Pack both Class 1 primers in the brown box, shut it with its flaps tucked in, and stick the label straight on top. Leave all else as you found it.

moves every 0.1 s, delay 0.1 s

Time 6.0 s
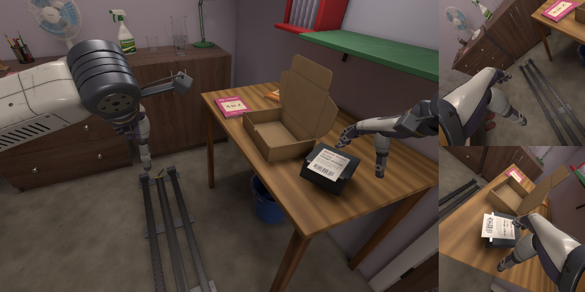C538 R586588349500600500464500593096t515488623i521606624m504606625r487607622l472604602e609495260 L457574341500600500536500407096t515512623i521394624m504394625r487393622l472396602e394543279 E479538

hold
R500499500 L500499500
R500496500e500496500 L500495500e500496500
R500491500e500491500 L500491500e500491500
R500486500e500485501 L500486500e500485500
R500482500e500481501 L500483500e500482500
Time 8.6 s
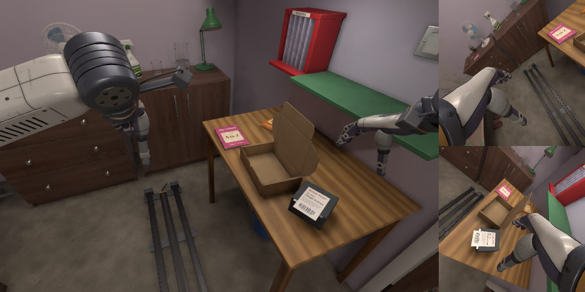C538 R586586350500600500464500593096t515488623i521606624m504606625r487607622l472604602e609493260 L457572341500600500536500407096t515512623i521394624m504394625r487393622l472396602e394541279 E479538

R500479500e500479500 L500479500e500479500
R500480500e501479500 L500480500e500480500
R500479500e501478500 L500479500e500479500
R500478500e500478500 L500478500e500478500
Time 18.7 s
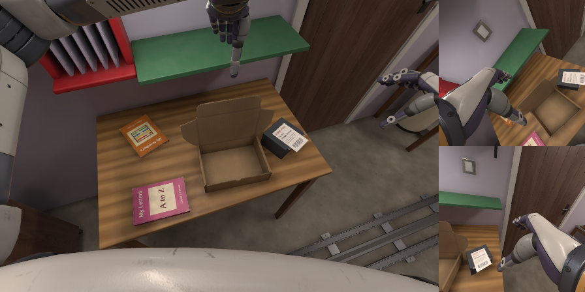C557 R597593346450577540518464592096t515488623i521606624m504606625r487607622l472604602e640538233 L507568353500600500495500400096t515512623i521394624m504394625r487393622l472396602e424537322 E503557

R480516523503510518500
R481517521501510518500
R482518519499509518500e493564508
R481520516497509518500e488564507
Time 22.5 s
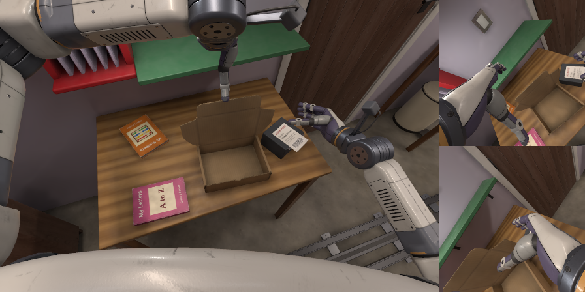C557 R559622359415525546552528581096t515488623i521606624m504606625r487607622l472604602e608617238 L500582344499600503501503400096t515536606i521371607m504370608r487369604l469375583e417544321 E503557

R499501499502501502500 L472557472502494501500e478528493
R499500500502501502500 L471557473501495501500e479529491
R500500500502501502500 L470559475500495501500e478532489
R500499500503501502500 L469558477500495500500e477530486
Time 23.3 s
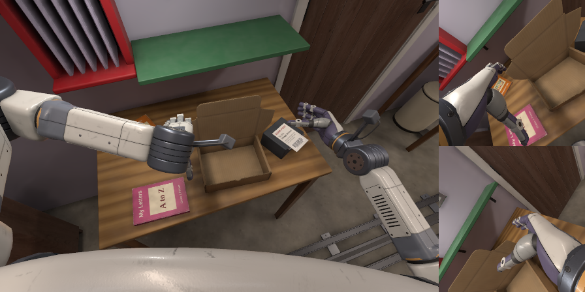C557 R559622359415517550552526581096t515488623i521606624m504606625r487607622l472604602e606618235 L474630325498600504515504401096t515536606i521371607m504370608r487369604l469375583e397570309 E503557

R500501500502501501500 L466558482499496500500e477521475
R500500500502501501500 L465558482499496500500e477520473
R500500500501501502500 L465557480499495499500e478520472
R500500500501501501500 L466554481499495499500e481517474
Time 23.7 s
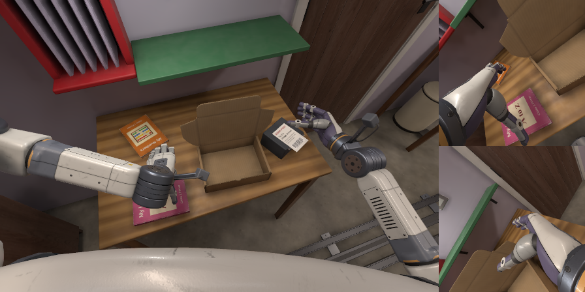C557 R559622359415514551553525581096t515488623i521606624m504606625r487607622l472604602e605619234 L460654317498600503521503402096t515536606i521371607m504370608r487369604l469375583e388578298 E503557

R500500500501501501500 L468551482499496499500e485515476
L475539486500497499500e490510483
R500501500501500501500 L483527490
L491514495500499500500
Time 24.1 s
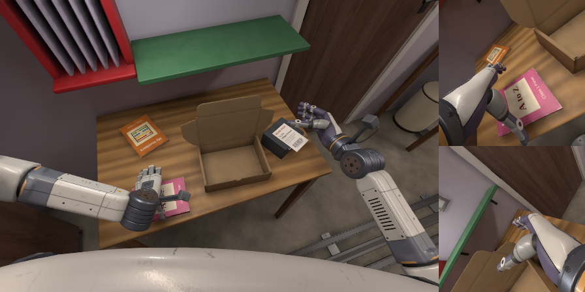C557 R559622359416512552554524581096t515488623i521606624m504606625r487607622l472604602e604620234 L450671311500600502525502403096t515536606i521371607m504370608r487369604l469375583e384583291 E503557

hold
R500499500
hold
hold
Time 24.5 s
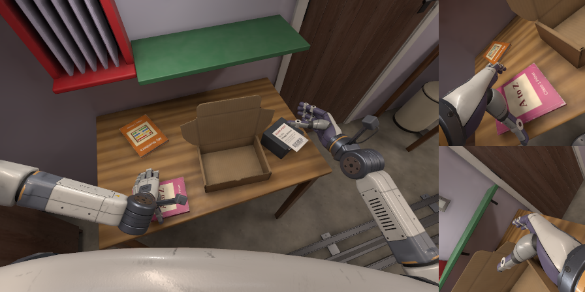C557 R559622359416512552553524581096t515488623i521606624m504606625r487607622l472604602e605619234 L449672310499600502526502403096t515536606i521371607m504370608r487369604l469375583e383583290 E503557

hold
L500508501t500496505i500505505m500505505r500505505l502504505
L500517501t500495505
L500521500i500504504r500505505l501505505
L500518501t500497503i500505504m500505504r500506505l501505505
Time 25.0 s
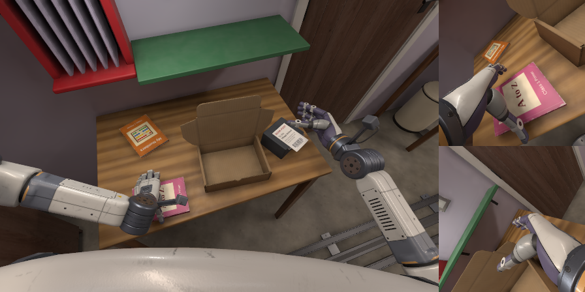C557 R559622359416512552553524581096t515488623i521606624m504606625r487607622l472604602e604619234 L449676311499600502526502403096t515533610i521375611m504374612r487373608l471378588e385586290 E503557

L500512500t500498502i500505504m500505504r500507505l501504504
Lt500497502i500505504m500505504r500507505l501502502
Lt500497502i500505504m500505504r500507504l501503503
Lt500497502i500505504m500505504r500506504l500503503
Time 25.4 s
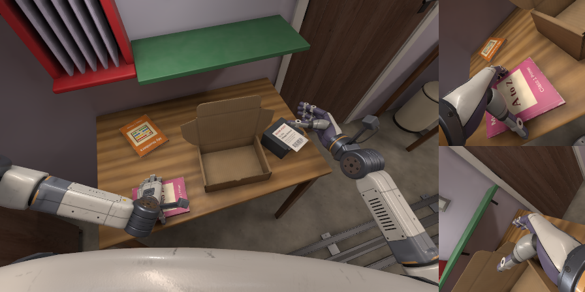C557 R559622359416512552553524581096t515488623i521606624m504606625r487607622l472604602e604619234 L449680311499600502525502403096t515530613i521380615m504379616r487380614l472383592e386588290 E503557

Lt500497502i500506504m500505504r500501500l500503503
Lt500496502i500501500m500506503r500499499l500504504
L500500500t500501499m500504502l500505504
Lt500493503i500507503m500503500r500501500l500507505
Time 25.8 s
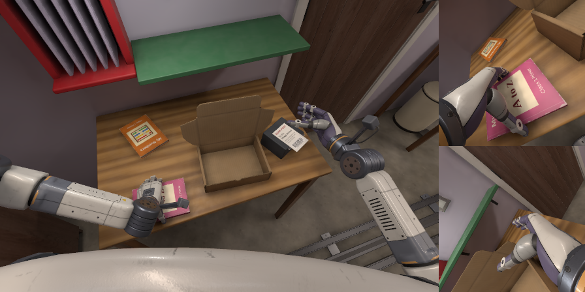C557 R559622359416512552553524581096t515488623i521606624m504606625r487607622l472604602e604619234 L449680311499600502526502403096t516526615i521382617m504384620r487382615l472387596e386588290 E503557

Lt500485506i500513506m500506501
Lt500477509i500516506m500508501r500503501
hold
Lt499478507i500518506m500510502l499498499
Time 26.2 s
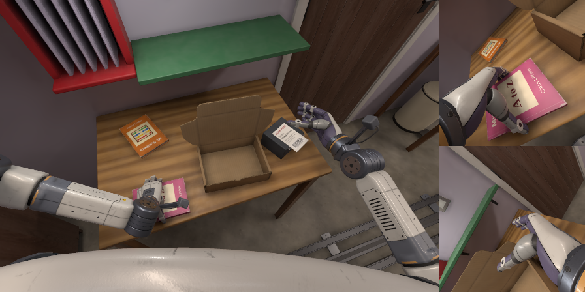C557 R559622359416512552553524581096t515488623i521606624m504606625r487607622l472604602e604619234 L449680311499600502526502403096t516524617i521384618m504384620r487383615l473396602e386588290 E503557

Lm500511503
L500497500t498479506
L500489500e498494502
L505479504501500499500e499491504
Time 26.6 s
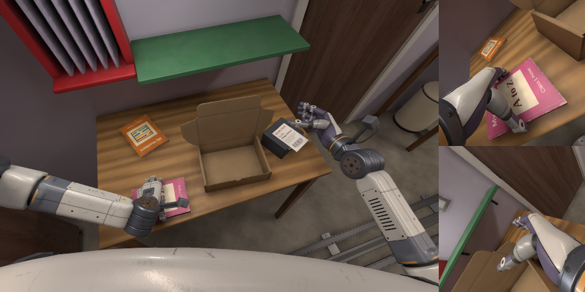C557 R559622359416512552553524581096t515488623i521606624m504606625r487607622l472604602e604619234 L449679310499600501526501403096t516523617i521383618m504384620r487383615l472394601e385587290 E503557

L514470509502499499500e501491508
L525464513504499498500t497481506e508494513
L535460518505500498500e516497519
L542463521504500499500e526500525
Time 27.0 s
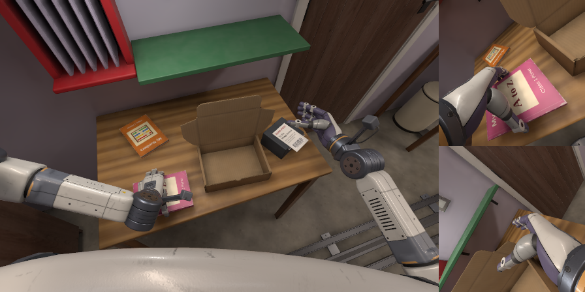C557 R559622359416512552553524581096t515488623i521606624m504606625r487607622l472604602e605619234 L456667315502600505527505404096t516523617i521384618m504384620r487383615l472394601e388584295 E503557

L549469523504501499500e537504529
L554480523504502501500e546508530
L557488523504502502500e553512528
L558494524505502503500m501511502r501503501e557512524
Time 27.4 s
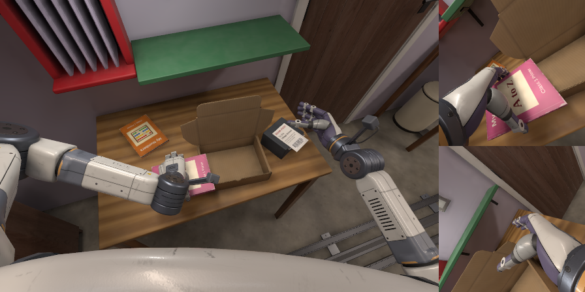C557 R559622359416512552553524581096t515488623i521606624m504606625r487607622l472604602e605620234 L476656324501599511525510404096t515524617i521384618m504384620r487383615l472394601e406587307 E503557

L557498525505501503500e559510520
L556500525505501503500e558508516
L556500525505501503500t498482505i499518506e557507511
L548500522505501502500e550504507
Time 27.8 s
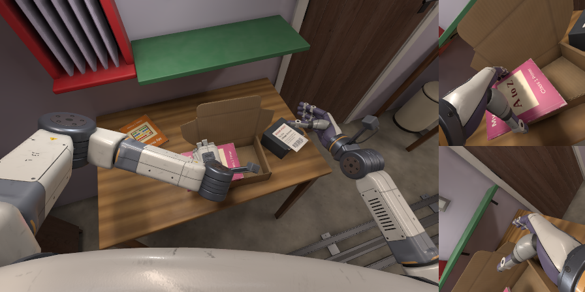C557 R559622359416512552553524581096t515488623i521606624m504606625r487607622l472604602e604620234 L499656335497598517523518404096t515524617i522384618m505384620r488383615l472394601e430591313 E503557

L537499517504501502500
L523499511
hold
hold
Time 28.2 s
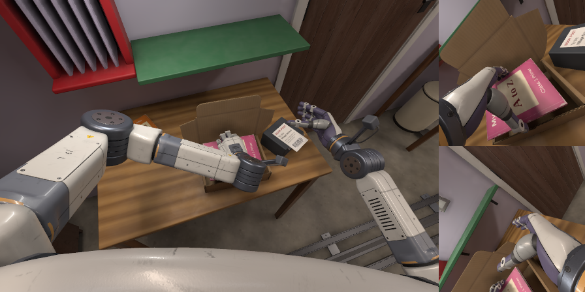C557 R559622359416512552553524581096t515488623i521606624m504606625r487607622l472604602e604619234 L513655341495598521521522405096t516523617i521384618m505384620r488383615l472394601e441591314 E503557

L499500499
Lt497484505i499519507r500503502
hold
hold
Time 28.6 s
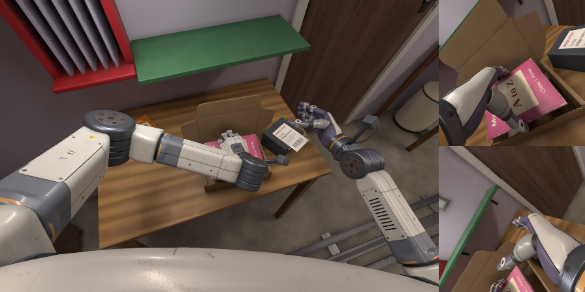C557 R559622359416512552553524581096t515488623i521606624m504606625r487607622l472604602e605619234 L513656341495597522521522405096t516523617i521384618m505384620r488383615l472394601e441591314 E503557

L499507506r500505502
L497517511
L497528509e503509495
L499533504e507512493
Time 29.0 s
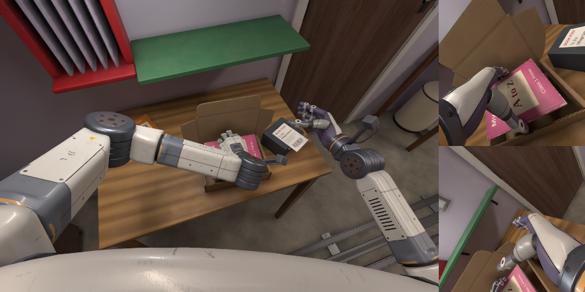C557 R559622359416512552553524581096t515488623i521606624m504606625r487607622l472604602e604619234 L512660344495598521521522405096t516524617i521384619m504384620r488384616l472394601e441593313 E503557

L501531500e508513492
L500526499e506511492
L500519500t497485505i499519506r500505502e505508494
L500514500
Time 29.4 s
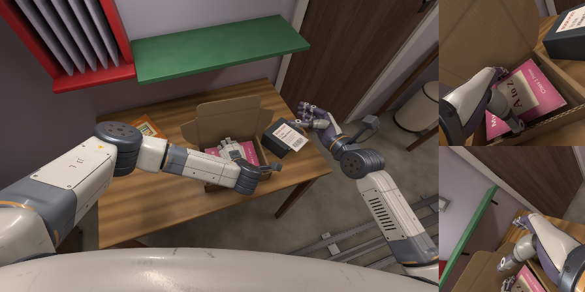C557 R559622359416512552553524581096t515488623i521606624m504606625r487607622l472604602e604619234 L512673345495598522521522405096t516524617i521384619m504384620r488384616l472394601e444598310 E503557

L500508499
hold
hold
L500500500t500487505i500514505m500508502r500504502
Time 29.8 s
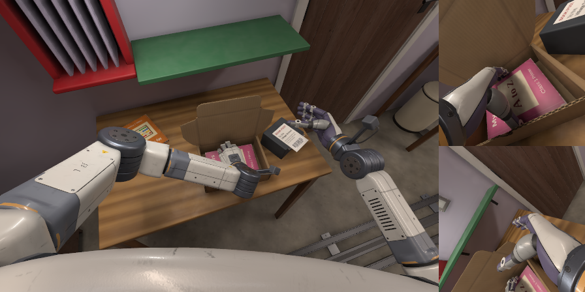C557 R559622359416512552553524581096t515488623i521606624m504606625r487607622l472604602e605619234 L512676345495598521521522405096t516525617i521384619m504384621r488384616l472394601e444599309 E503557

Lt499496502i500505502m500503501r500501501
L500500500t497501499i500499499m500499499r500499499l500499499
Lt501503498i500497498m500497498r500497497l500497498
Lt504504497i500496497m500496497r500497497l500496497
Lt501503498i500495497m500496497r500498499l500496497
Lt499502498r500499500l500496497
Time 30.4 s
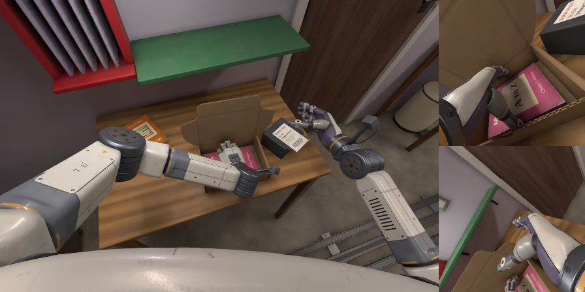C557 R559622359416512552553524581096t515488623i521606624m504606625r487607622l472604602e604619234 L512676345495597522521522405096t517527615i521381616m504381618r488381614l472392600e444599309 E503557

Lt497502498
L500498500m500498499
L500491500t498503498l499497498
L500481500
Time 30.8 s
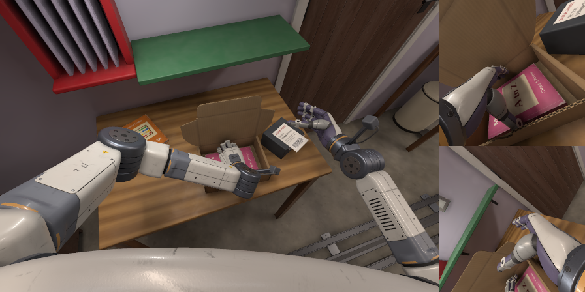C557 R559622359416512552553524581096t515488623i521606624m504606625r487607622l472604602e604619234 L512675345495597522521522405096t515527615i521379615m504380617r488381614l472390599e444599310 E503557

L500470500t500504498
L500464500t500500499i500502501m500499500r500499499l500494495e492483511
L499465499t501499500i500504501m500501500e492482511
L496472497499501500500t501495502i500506502m500503500e490486508
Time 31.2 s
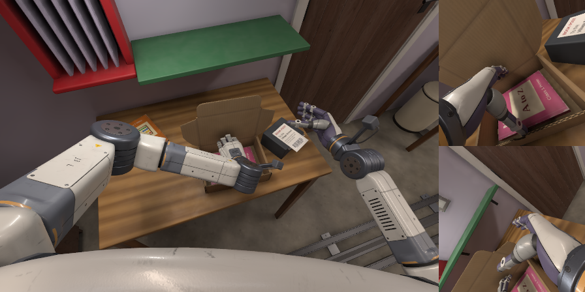C557 R559622359416512552553524581096t515488623i521606624m504606625r487607622l472604602e605619234 L512663345495597522521523405096t515527614i521380616m504380617r488381613l471386595e441593313 E503557

L487482490498505499500t501499501i500500499m500501500e478489505
L476489483498509499500i500498499m500499500e465490502
L461493475497512498500e449487498
L451493471498514498500e438484493
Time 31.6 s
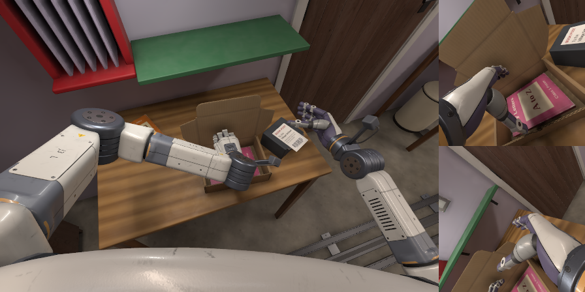C557 R559622359415512552553524581096t515488623i521606624m504606625r487607622l472604602e604619234 L506656339498598520513520403096t515525615i521381616m504381617r488380613l472383593e428588314 E503557

L443495472499514498500e430480487
L440497476500514498500e429478479
L437499484502513498500e429475471
L435502491503512498500e428472462
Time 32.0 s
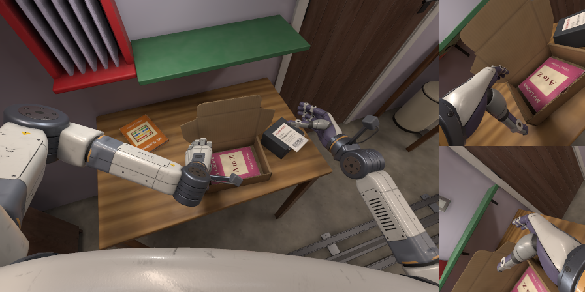C557 R559622359415512552553524581096t515488623i521606624m504606625r487607622l472604602e605619234 L483654329505598519494520402096t515526615i521381616m504380617r488380613l472383593e399579306 E503557

L435505503504511498500e435474454
L436508514505510499500e443478449
L441511526504510500500
L446514534502511501500
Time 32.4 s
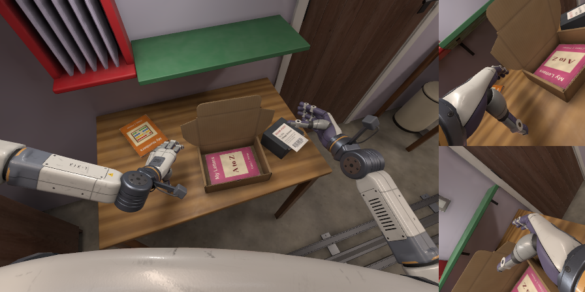C557 R559622359415512552553524581096t515488623i521606624m504606625r487607622l472604602e605619234 L457656331510596525480526406096t515526615i521381616m504380617r488380613l472383593e376570288 E503557

L452515542500513502500
L458517546499514503500
L464517548497515504500e504494509
L468518548495516505500
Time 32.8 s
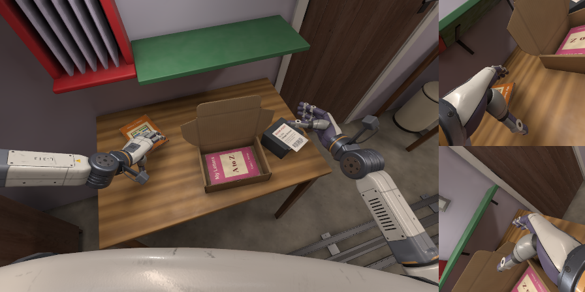C557 R559622359416512552553524581096t515488623i521606624m504606625r487607622l472604602e604620234 L438663349511597523462525411096t515526615i521381616m504380617r488380613l472383593e373566284 E503557

L472517547494518506500
L475518546493518507500
L477518545492518507500
L480516541492517506500
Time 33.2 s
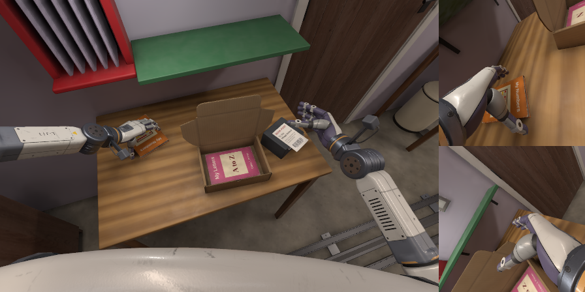C557 R559622359416512552553524581096t515488623i521606624m504606625r487607622l472604602e604620234 L426670368507599511439513422096t515526615i521381616m504380617r488380613l472383593e380571293 E503557

L484513531493513505500
L489509522495509504500
L494504512498505502500
L497501504
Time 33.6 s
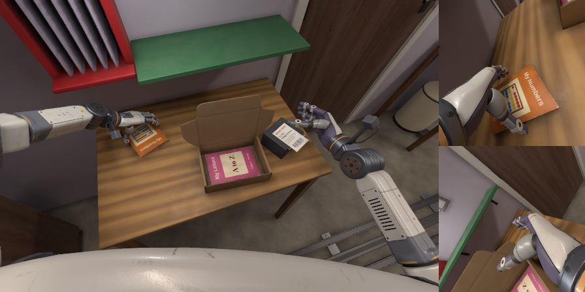C557 R559622359416512552553524581096t515488623i521606624m504606625r487607622l472604602e604620234 L420675379502600501425502434096t515526615i521381616m504380617r488380613l472383593e391578301 E503557

hold
hold
hold
Lt500508494i500489492m500490492r500492493l498492491
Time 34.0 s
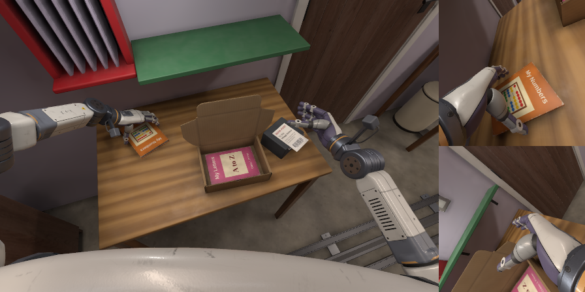C557 R559622359416512552553524581096t515488623i521606624m504606625r487607622l472604602e605619234 L420675379502600501425502434096t515526615i521381616m504380617r488380613l472383593e391578301 E503557

Lt500510492
Lm500491492r500491493l498493492
Lt500504496i500497497
Lt500502498r500497498
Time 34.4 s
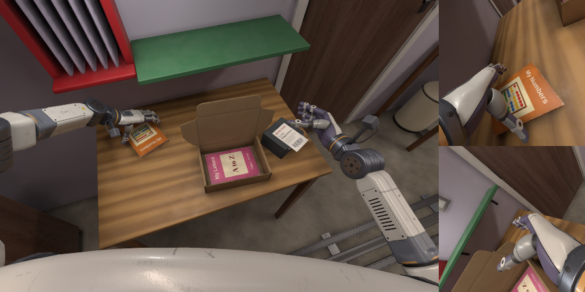C557 R559622359416512552553524581096t515488623i521606624m504606625r487607622l472604602e604619234 L420675379502600501425502434096t515535608i521370608m504370609r488371606l470376585e391578301 E503557

hold
L500506500
L499515501
L500518501
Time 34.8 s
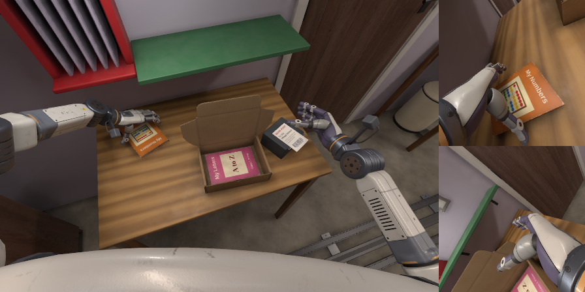C557 R559622359416512552553524581096t515488623i521606624m504606625r487607622l472604602e604619234 L420678380502600501425502434096t515537606i521370607m504369608r487369604l469375583e393581301 E503557

L500511501
hold
hold
hold
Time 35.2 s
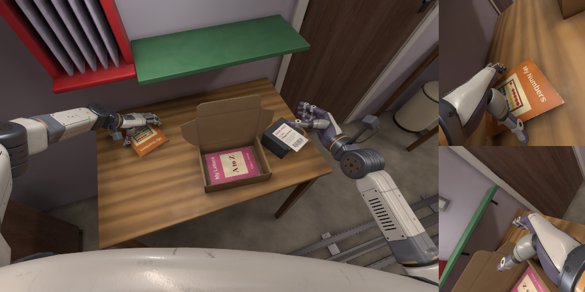C557 R559622359416512552553524581096t515488623i521606624m504606625r487607622l472604602e604619234 L420680380502600501425502434096t515537606i521370607m504369608r487369604l469375583e395583301 E503557

Lt500495505i500506505m500505505r500505504l502504505
hold
Li500506505m500505504r500505504l501505505
Lt500497502i500506504m500506504r500504504l501505505
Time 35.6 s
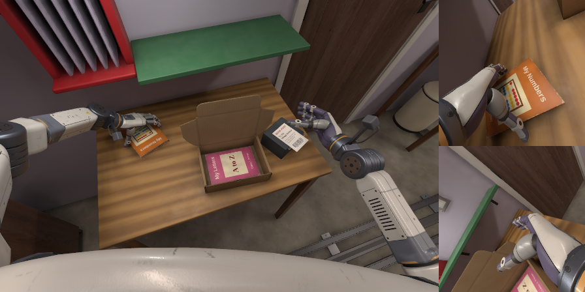C557 R559622359416512552553524581096t515488623i521606624m504606625r487607622l472604602e604619234 L420680380502600501425502434096t515532611i521376612m504374613r488374608l471379589e395583301 E503557

Lt500497502i500506504m500506504r500504504l501504504
Lt500497502i500505504m500505504r500504504l501502502
Lt500497502i500499500m500505504r500505504l501503503
Lt500497502m500505504r500506504l500503503
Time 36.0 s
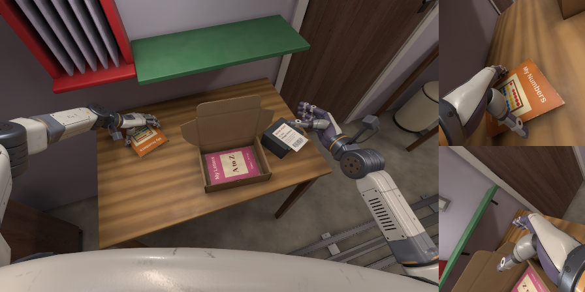C557 R559622359416512552553524581096t515488623i521606624m504606625r487607622l472604602e604619234 L420680380502600502425502434096t515528613i521380616m504380617r488379613l472383592e395583301 E503557

Lt500497502m500505504r500506504l500504503
Lt500496502m500500499r500506504l500504504
Lt500498501i500504502m500502500r500501500l500504503
Lt500490505i500509504m500505501r500503501
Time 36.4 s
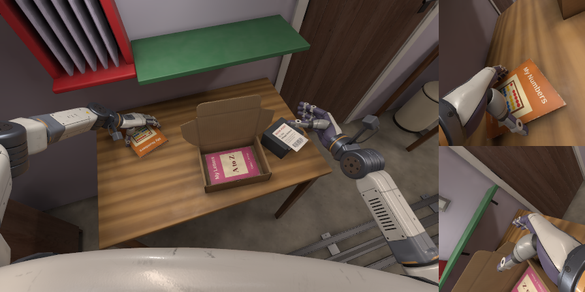C557 R559622359416512552553524581096t515488623i521606624m504606625r487607622l472604602e604619234 L420680380502600502425502434096t516526615i521379615m504382618r488383616l472388597e395583301 E503557

Lt500482507i499512505m500508502r500505502
Lt500479508i499511505m500509503r500504501
Lt499477508i499511505m500510503r500504501l500502501
Li500511505
Lr501503501
